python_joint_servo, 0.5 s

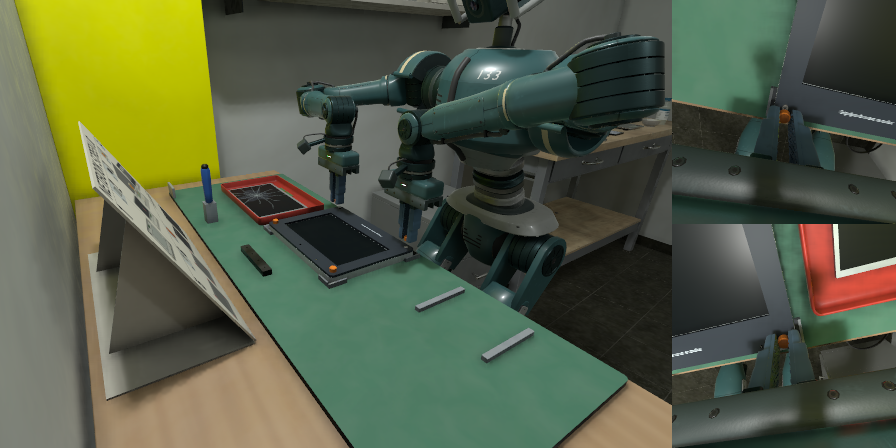R joints 78 43 -84 123 -99 93 -104, 358 -133 59, 0 0 -100, 7 -100 0, 12. L joints 105 36 -113 127 -89 71 -87, 331 110 60, 0 0 -100, 8 -100 0, 12. Torso joints 387. Base. Camera 793 647 392, -44 -80 -41, -88 48 2
right.servo_j([1.359, 0.746, -1.462, 2.154, -1.722, 1.626, -1.816])
right.gripper.move(0.012)
left.servo_j([1.833, 0.625, -1.970, 2.221, -1.545, 1.248, -1.515])
left.gripper.move(0.012)
torso.move(0.387)
base.move(0.000, 0.000, 0.000)

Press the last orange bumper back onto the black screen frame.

right.servo_j([1.345, 0.751, -1.469, 2.169, -1.733, 1.619, -1.807])
right.gripper.move(0.000)
left.servo_j([1.818, 0.620, -1.978, 2.215, -1.561, 1.240, -1.513])
left.gripper.move(0.000)
